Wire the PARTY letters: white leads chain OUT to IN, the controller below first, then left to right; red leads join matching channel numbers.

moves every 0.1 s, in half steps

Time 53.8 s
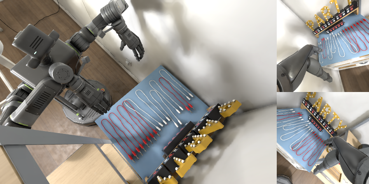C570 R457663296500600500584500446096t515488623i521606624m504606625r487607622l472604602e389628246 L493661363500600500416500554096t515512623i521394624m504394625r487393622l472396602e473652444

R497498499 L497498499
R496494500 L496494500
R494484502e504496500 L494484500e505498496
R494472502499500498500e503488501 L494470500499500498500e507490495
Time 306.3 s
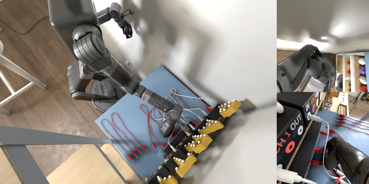C570 R558736262540590483422524442000t517541605i519552608m506545563r490543556l478542551e493690328 L490711434522577440468447421008t518469606i518437608m507456574r490459566l479461560e402696450

R518482472
R521484475
R522484477
R520484475
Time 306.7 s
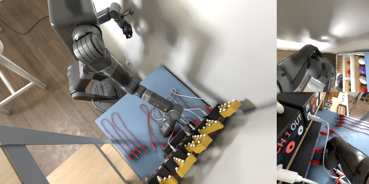C570 R558736262540590483422524442000t517542605i519552608m506545563r490543556l478542551e493690328 L490711433522577440468447421008t518469606i518437608m507456574r490459566l479461560e402696450

hold
hold
hold
hold
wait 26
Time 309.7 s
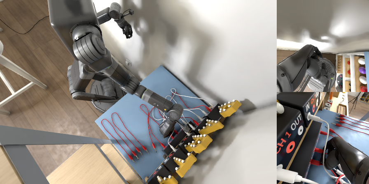C570 R558736262540590483422524442000t517542605i519552608m506545563r490543556l478542551e494690328 L490711434522577440468447421008t518469606i518437608m507456574r490459566l479461560e402696450

hold
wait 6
R515484481
R507486487
R502486493
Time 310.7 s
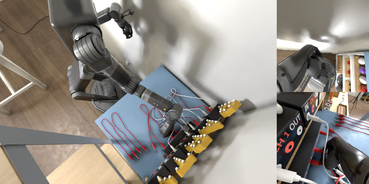C570 R558736262541590483422524442000t517542605i519552608m506545563r490543556l478542551e493691328 L490711433522577440468447421008t518469606i518437608m507456574r490459566l479461560e402696450

R497486497
R500486497
R502488496
hold
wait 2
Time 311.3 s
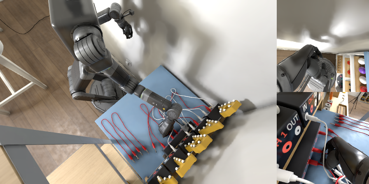C570 R557736263541590483423524441000t516542606i519552608m506545563r490543556l478542551e492691330 L490711433522577440468447421008t518469606i518437608m507456574r490459566l479461560e401696450

hold
hold
hold
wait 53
R501498501500500500500
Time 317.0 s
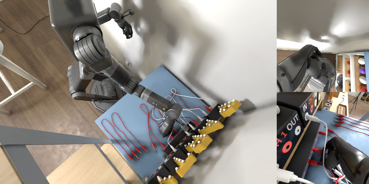C570 R557736263541590483423524441000t517542606i519552609m506545563r490543556l478542551e492691330 L490711433522577440468447421008t518469606i518437608m507456574r490459566l479461560e401696450

hold
hold
hold
R501498501
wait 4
Rt504514489i504484487m500500502r500499502l500499501
Rt502502497i501498495m500500504r500497504l501497503
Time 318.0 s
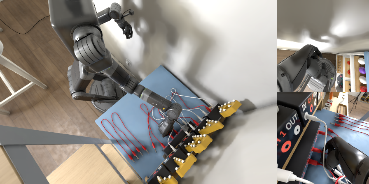C570 R557736263541590483423524441000t517541605i519552608m506545564r490542557l478541552e491691330 L490711433522577440468447421008t518469606i518437608m507456574r490459566l479461560e401696450

Rt501491501i499510499m500499510r500498508l501498507
Rt501490502i499512500m500499506r500499505l500499505
Rt501489502i498512501r500500503l500500503
Rt500494501i499505501m500500502r500500502l500500502
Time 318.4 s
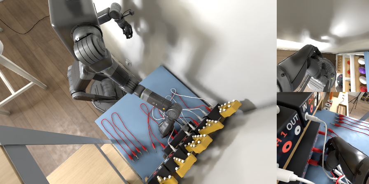C570 R557736263541590483423524441008t518531606i518564608m506544571r490540563l478539557e492691330 L490711433522577440468447421008t518469606i518437608m507456574r490459566l479461560e401696450

Rt500498500i500501500m500500504
Rt500499500i500498500r500500502
Rr500500502l501500501
Ri500499500
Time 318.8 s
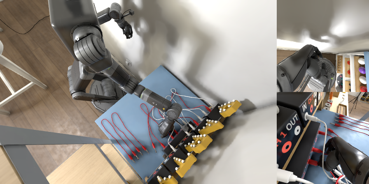C570 R557736263541590483423524441008t518530606i518563608m507543574r490540565l478539559e491691330 L490711433522577440468447421008t518469606i518437608m507456574r490459566l479461560e401696450

R500488500
R497474497
R486466500497498500500
R472466502496494501500t500501500
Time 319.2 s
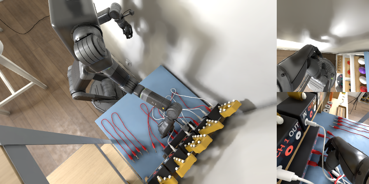C570 R555731262541590483423524440008t518530606i518563608m507543574r490540566l479539559e491692330 L490711433522577440468447421008t518469606i518437608m507456574r490459566l479461560e401696450

R453474503496490501500
R439482497493486501500
R427490484490488504500
R422492470488492508500
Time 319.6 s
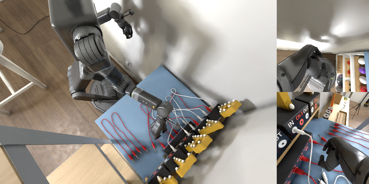C570 R542728260540590481428518433008t518531606i518563608m507543574r490540566l479539559e480696332 L490711433522577440468447421008t518469606i518437608m507456574r490459566l479461560e401696450

R416492458487498510500e434516483
R414496452487500510500e433512478
R408500452487500510500e430510484
R404506456490500510500e428508491
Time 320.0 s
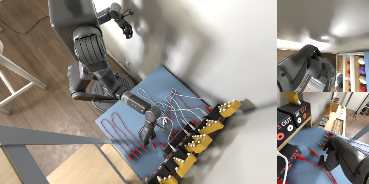C570 R523728250535590474428508431008t518531606i518563608m507543574r490540566l479539559e466699329 L490711433522577440468447421008t518469606i518437608m507456574r490459566l479461560e401696450

R399510461490500510500e424504492
R403510465491500508500e427500495
R420508474494500506500e439498497
R444506482496500504500
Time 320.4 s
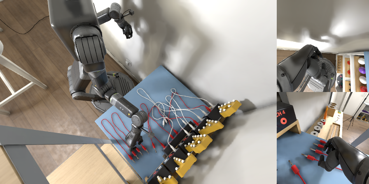C570 R504730243530590470428501431008t518531606i518563608m507543574r490540566l479539559e451699328 L490711433522577440468447421008t518469606i518437608m507456574r490459566l479461560e401696450

R472502491
R490500498
hold
hold
R503512503t500499500i500501500
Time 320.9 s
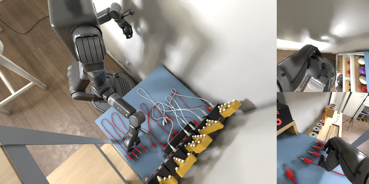C570 R502730242530590469428500431008t518531606i518563608m507543574r490540566l479539559e448699328 L490711433522577440468447421008t518469606i518437608m507456574r490459566l479461560e402696450

R503526503
R503534503
R504532502t500499500
R506524497
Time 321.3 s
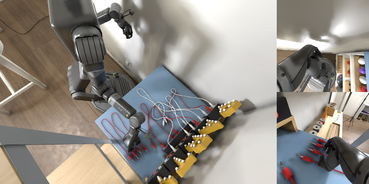C570 R502736242529590469427500431009t518530606i518564608m507544575r490540566l479539559e449699329 L490711433522577440468447421008t518469606i518437608m507456574r490459566l479461560e402696450

R510514493
R515504486
R517500483
R516500485
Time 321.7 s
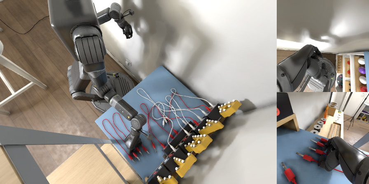C570 R504738240529590469428500431009t518529606i518564608m507544575r490540566l479539559e451699326 L490711433522577440468447421008t518469606i518437608m507456574r490459566l479461560e402696450

R514500489
R507502496
R500504503i499501500
hold
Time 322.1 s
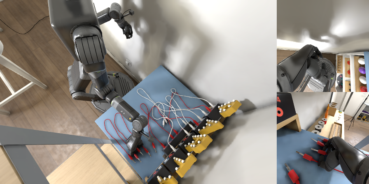C570 R506739238530590469428500431009t518529606i518564608m507544575r490540566l479539559e453699325 L490711433522577440468447421008t518469606i518437608m507456574r490459566l479461560e402696450

hold
hold
R500500503
hold
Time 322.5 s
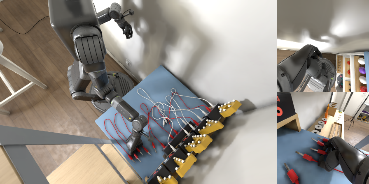C570 R506739238530590469428500431010t518529606i517565608m507544575r490540566l479539559e453699325 L490711433522577440468447421008t518469606i518437608m507456574r490459566l479461560e402696450

Rt500504500i501496500
Rt500505500i501495500
R500502500
Ri500495500
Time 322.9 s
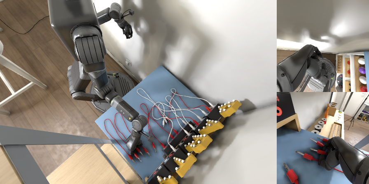C570 R506739238529590469428500431004t518533606i518561608m507544575r490540566l479539559e452699325 L490711433522577440468447421008t518469606i518437608m507456574r490459566l479461560e402696450

Ri500495500
Rt500498500i500499500
Rt500504498i501494497m500500498r500500498l500500499
R503502503t501510495i502490494m500500497r500500497l500500497
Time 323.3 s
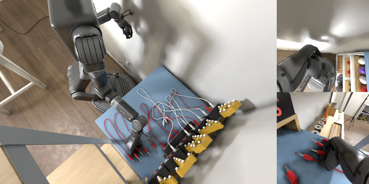C570 R505739238529590469427500431003t518533606i518559608m507544574r490540566l479539559e452699325 L490711433522577440468447421008t518469606i518437608m507456574r490459566l479461560e402696450

Rt501513494i502488493m500500497
Rm500500497r500500497l501500497
Rm500500497r500500497
Ri502489495m500500497l501501498
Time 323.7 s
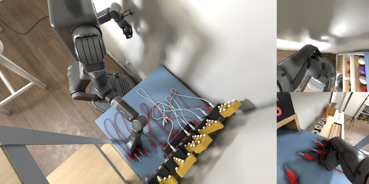C570 R505739238529590469427500431001t518535606i518558607m507544570r490540562l479539556e452699325 L490711433522577440468447421008t518469606i518437608m507456574r490459566l479461560e402696450

Rm500500497r500500497l500500498
Ri502488494m500500497l500500498
R503500503
R504492502t501511494m500500497r500501497l500501498
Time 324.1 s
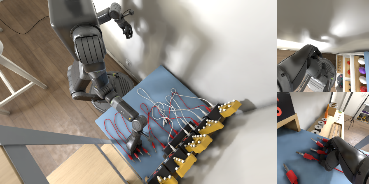C570 R505739238529590469428499431001t518535606i518558607m507544566r490540559l479540553e452699325 L490711433522577440468447421008t518469606i518437608m507456574r490459566l479461560e402696450

R506482503503500497500
R510468505504500496500e503498492
R520458509504500496500t501512494m500501498r499501499l500501499e509500492
R540462522506500494500e526500498
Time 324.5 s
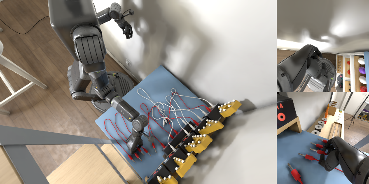C570 R507734239531590471427503431001t518535606i518557607m507544564r490541557l479541552e453699325 L490711433522577440468447421008t518469606i518437608m507456574r490459566l479461560e402696450

R563472537507500493500e542502507
R578478547507500493500r500502499e552500514
R584484550507500493500e555498517
R579490549506500492500e552496517
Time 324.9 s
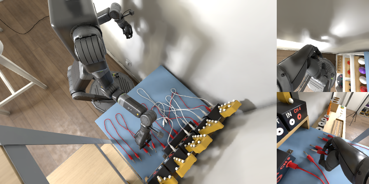C570 R520730246535590475428509431001t518535606i519558607m507545563r490543556l478541551e463699327 L490711433522577440468447421008t518469606i518437608m507456574r490459566l479461560e402696450

R575498547506500492500e550494518
R571506546507502493500e552494517
R570510541507506496500e553490516
R564516533507510499500e555488509
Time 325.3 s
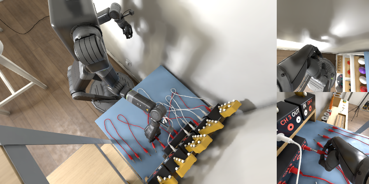C570 R535730256539589479428516433001t518535606i519558607m507545563r490543556l478541551e474698330 L490711433522577440468447421008t518469606i518437608m507456574r490459566l479461560e401696450

R553520524506510500500
R536518512504508499500
R520512503
R508504500500502500500
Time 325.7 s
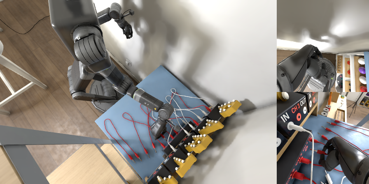C570 R544734260539590480424519438001t518535606i519558607m507545563r490543556l478541551e481695331 L490711433522577440468447421008t518469606i518437608m507456574r490459566l479461560e401696450

hold
R501498501
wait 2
R504498499500498500500
R509496495
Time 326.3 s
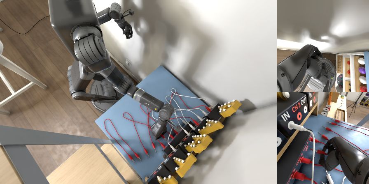C570 R545735259538590480423519438001t518535606i519558607m507545563r490543556l478541551e482695330 L490711433522577440468447421008t518469606i518437608m507456574r490459566l479461560e401696450

R510496493
R510496493501498499500
R510498493
R507498493500500500500
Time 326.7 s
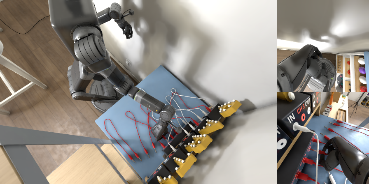C570 R547734258539590481424520438001t518535606i519558607m507545563r490543556l478541551e483695329 L490711433522577440468447421008t518469606i518437608m507456574r490459566l479461560e401696450

R504498496
hold
hold
R506498497
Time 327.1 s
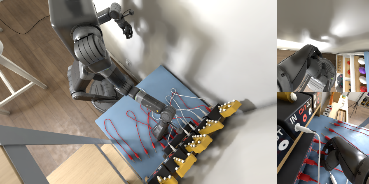C570 R547734257539590480424519438001t517535606i519558607m507545563r490543556l478541551e484694328 L490711433522577440468447421008t518469606i518437608m507456574r490459566l479461560e401696450

R510498493
R513498490
R512500489
R513498488
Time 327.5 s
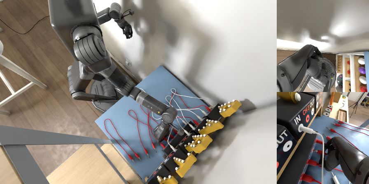C570 R549735255539590480424519438001t517535606i518558607m507545563r490543556l478541551e486693327 L490711433522577440468447421008t518469606i518437608m507456574r490459566l479461560e401696450

R515498486
R513500490
hold
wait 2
R503500500500500500500
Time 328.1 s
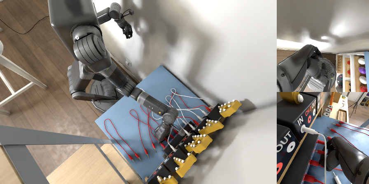C570 R550734254538590480423519439001t517535606i518558607m507545563r490543556l478541551e488693326 L490711433522577440468447421008t518469606i518437608m507456574r490459566l479461560e401696450

hold
hold
hold
hold
R501498501500500500500
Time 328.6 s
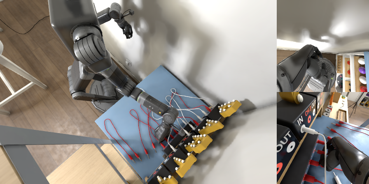C570 R550734254538590480423519439001t517535606i518558607m507545563r490543556l478541551e488693326 L490711433522577440468447421008t518469606i518437608m507456574r490459566l479461560e401696450

hold
hold
hold
R501498501
hold
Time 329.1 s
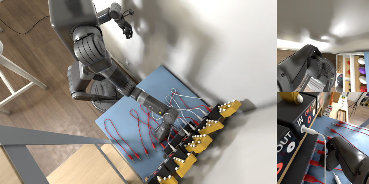C570 R550734254538590480423519439001t517535606i519558607m507545563r490543556l478541551e488693326 L490711433522577440468447421008t518469606i518437608m507456574r490459566l479461560e401696450

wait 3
Rt502510495i502490495m500500501r500499501l500500501
Rt501504498i501497498m500499506r500499502
Rt500498500i499503500m499501508r500497506l501498504
Rt500497500i499505500m499499509r500498506l501498507
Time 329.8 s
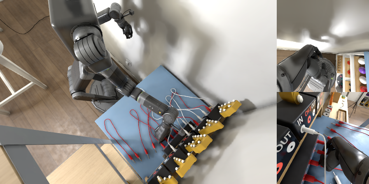C570 R550734254538590480423519439003t517533606i518559607m506544569r490541560l479540554e487693326 L490711433522577440468447421008t518469606i518437608m507456574r490459566l479461560e401696450

Ri499504501m500499506
Rt500498500i499504501
Rt500499500m500500502r500500502l500500502
Rr500500502
R499500499t500501500r500500502
R499500496500498500500i499503501r500500502
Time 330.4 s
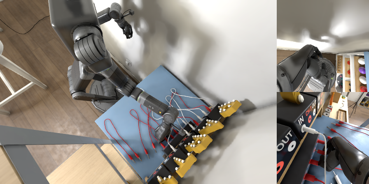C570 R550734255538590480423519439006t517531606i518561607m506543574r490540565l478539559e488693326 L490711433522577440468447421008t518469606i518437608m507456574r490459566l479461560e401696450

R497500500
R491500505
R486498511501498499500
R481498518
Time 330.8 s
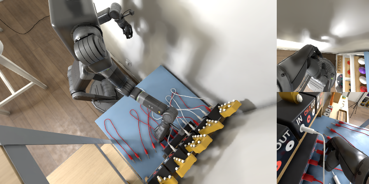C570 R549734255539590480424519438006t517532606i518562608m506543574r490540566l479539559e486694327 L490711433522577440468447421008t518469606i518437608m507456574r490459566l479461560e401696450

R485496517500500500500
hold
hold
hold
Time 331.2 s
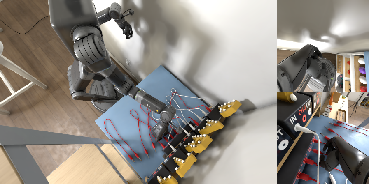C570 R547734257539590480424519438006t517532606i518564608m506543575r490540566l479539559e484694329 L490711433522577440468447421008t518469606i518437608m507456574r490459566l479461560e401696450

Rt500504500i500496500
Rt500505500i501495500
R500498503t500504500i501494499
Ri501494499
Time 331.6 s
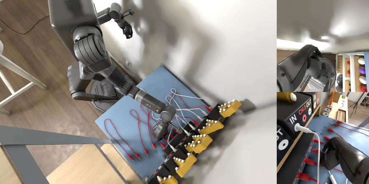C570 R547734257539590480424519438000t517536606i518560608m506543574r490540566l479539559e484694329 L490711433522577440468447421008t518469606i518437608m507456574r490459566l479461560e401696450

Ri500495500
Ri500495500
Rt500501500i501495500
Rt500502500
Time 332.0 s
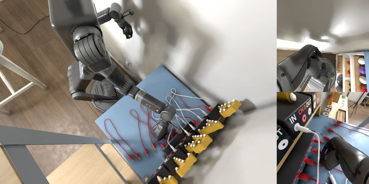C570 R547734257539590480424519438000t517537606i519554608m506543574r490540566l479539559e484694329 L490711433522577440468447421008t518469606i518437608m507456574r490459566l479461560e401696450

Rt500503500i500500499
Rt501504498i501495497m500500499r500500499
Rm500500498r500500498l500500499
Rl500500498
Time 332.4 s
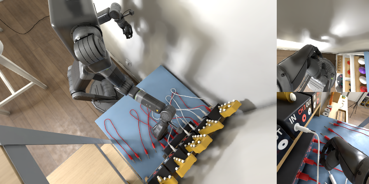C570 R547734257539590480424519438000t518538607i520553608m506543574r490540565l478539559e484694329 L490711433522577440468447421008t518469606i518437608m507456574r490459566l479461560e401696450

R503498500t500504497i500494497m500500498r500500498
R507498496t500505497m500500498l501500498
R510498493t501506497i501494497m500500498r500501498
R513498490
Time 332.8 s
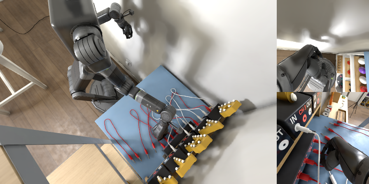C570 R547734257539590480424519438000t516537606i519553608m506543571r490540563l479539557e485694328 L490711433522577440468447421008t518469606i518437608m507456574r490459566l479461560e401696450

R514498489t502507496i501492495m500500498l500501499
R516496488
R517496486t502509496i502491495r500500499
R520496484
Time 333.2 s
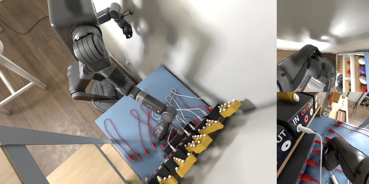C570 R548734256538590481424519438000t516537606i519554608m506543569r490541562l479540556e486693327 L490711433522577440468447421008t518469606i518437608m507456574r490459566l479461560e401696450

R519500488t502510495i502489494m500500499r500500499l500500499
R517500489
R514500492t502511494i501488492r500500499
R513500490
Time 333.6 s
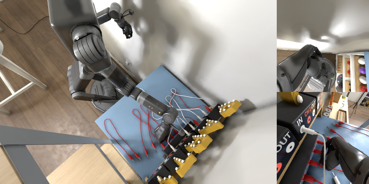C570 R550734255538590480424519438000t517538606i520554609m506543568r490541561l478540555e488693326 L490711433522577440468447421008t518469606i518437608m507456574r490459566l479461560e402696450

Rt503512493i502487491m500501499r500501499l500500499
hold
Rt503513493i502486491m500500499
hold
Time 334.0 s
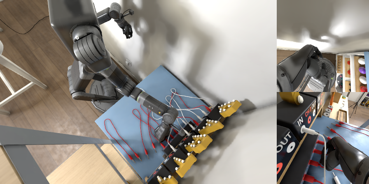C570 R550734254538590480424519438000t516538606i519554608m506544567r490542560l478540554e488693326 L490711433522577440468447421008t518469606i518437608m507456574r490459566l479461560e402696450

R507502499t503514492i503485490m500500499r500500499l501500499
R501502504
R498502507t503515491i503484489
hold
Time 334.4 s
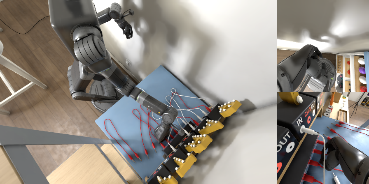C570 R550734254539590480424519438000t516538606i519554608m506544566r490542559l479540553e487693327 L490711433522577440468447421008t518469606i518437608m507456574r490459566l479461560e402696450

Rt504516490i504483488m500500499r500500499l500501499
hold
Rt503518489i504482487m500500499
R501498501
Rt503519488i504481486m500500499r499501499
hold
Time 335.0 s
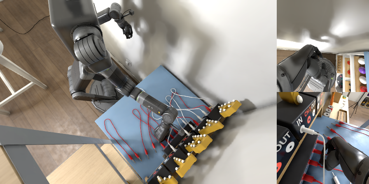C570 R550734255539590480424519438000t517538606i519553609m506544565r490542558l479541553e487693327 L490711433522577440468447421008t518469606i518437608m507456574r490459566l479461560e401696450

Rt504520487i505480485m500501499l500500499
Rr500500499
Rt503514491i503487490m500500502r500499501l500500501
Rt501503497i500500496m500498504r500498503l501499504
Rt501494500i499509499m500499508r500498507l501498507
R500498503t501492500i499511499m500500504r500499506
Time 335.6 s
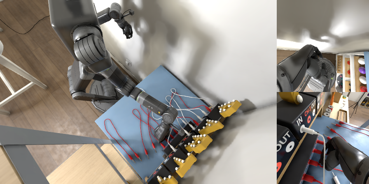C570 R550734255539590480424519438000t517537605i519555607m506543569r490540561l479540556e487693327 L490711433522577440468447421008t518469606i518437608m507456574r490459566l479461560e401696450

Rt500491501i498511501m500500502r500500504l500499504
Rt500496501i499508501m500500502r500500502
Ri499506501r500500502
Rt500501500i499505501m500500502r500500501
Rm500500502
